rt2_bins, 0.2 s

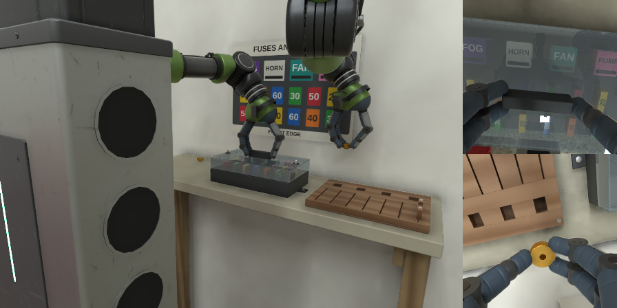R 532 -184 980, 7 0 -100, 15 99 1, 14, tips 0 -15 144, 12 17 146, -12 15 146. L 453 32 942, 6 1 -100, -1 -100 -1, 60, tips 0 38 145, 12 -39 146, -12 -38 146. Base. Camera -296 -344 1118, 83 52 -22, 54 -84 1

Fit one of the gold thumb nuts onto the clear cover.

0 128 128 128 128 128 128 254 128 128 128 128 128 128 128 128 128 128 128 126 128 128 128 163 128 128 128 128 128 128 128 128 128 128 128 128
